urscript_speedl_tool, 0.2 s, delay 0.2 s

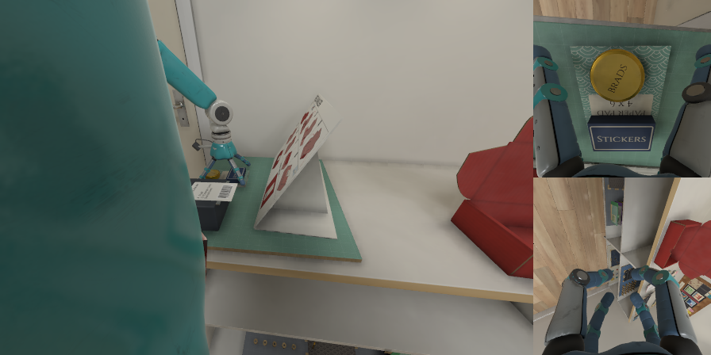R 423 137 -170, 35 80 48, 68 -57 46, 38, tips 0 -26 123, 26 0 123, 0 26 123, -26 0 123. L -141 307 545, 0 100 0, -67 0 74, 126, tips 0 100 104, 99 0 106, 0 -98 106, -97 0 107. Base. Head 60 30. Camera 1133, 0 50 87, 100 0 0

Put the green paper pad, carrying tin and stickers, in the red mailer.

speedl(in_tool([0.000, 0.000, 0.000, 0.00, 0.00, 0.00]), a=5) # right
rq_move(178) # right
set_thumb([0.000, 0.000, 0.000]) # right
set_index([0.000, 0.000, 0.000]) # right
set_middle([0.000, 0.000, 0.000]) # right
set_ring([0.000, 0.000, 0.000]) # right
speedl(in_tool([0.000, 0.000, 0.000, 0.00, 0.00, 0.00]), a=5) # left
rq_move(0) # left
set_thumb([0.000, -0.027, 0.014]) # left
set_index([-0.011, 0.000, 0.009]) # left
set_middle([0.000, 0.028, 0.021]) # left
set_ring([0.030, 0.000, 0.023]) # left
set_base([0.000, 0.000, 0.00])
set_head([0.00, 0.00])
